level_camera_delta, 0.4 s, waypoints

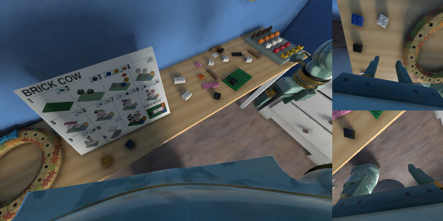R 408 390 245, 0 100 0, 99 0 13, 110. L -770 413 -110, 0 100 2, 93 -1 35, 47. Base. Camera 530, 0 88 47, 100 0 0

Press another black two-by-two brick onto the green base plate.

R500500500 L500500500 B477565500
